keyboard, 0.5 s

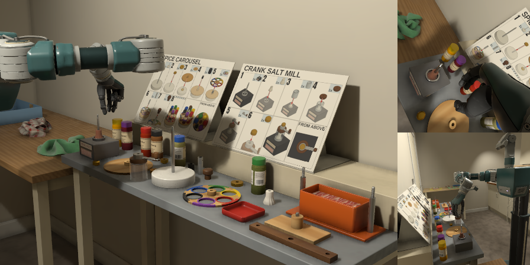R -322 377 1854, 0 100 -2, 30 1 95, 31, tips 15 24 124, 23 71 125, 7 70 125, -10 40 65, -21 39 59. Camera 569, 0 24 97, 100 0 0

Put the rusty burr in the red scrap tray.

> a46 f7 w68 z5
